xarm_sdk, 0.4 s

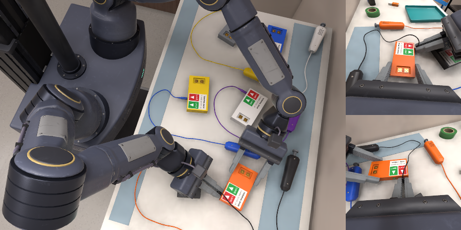R 483 -247 817, 76 -18 -63, -23 -97 0, 6. L 547 -185 820, -17 -76 -63, -98 22 0, 59. Base. Camera 398 -372 1626, -9 34 -94, 96 28 1
right.set_servo_cartesian([482.8, -247.3, 816.6, -179.8, -51.2, -13.3])
right.set_gripper_position(45)
left.set_servo_cartesian([547.3, -184.9, 820.4, 179.6, -50.9, -102.4])
left.set_gripper_position(458)
base.move(0.0, 0.0, 0.0)

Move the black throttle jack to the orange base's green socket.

right.set_servo_cartesian([480.0, -246.0, 816.7, -180.2, -50.7, -13.0])
right.set_gripper_position(0)
left.set_servo_cartesian([558.4, -187.0, 820.5, 180.5, -51.1, -101.7])
left.set_gripper_position(383)
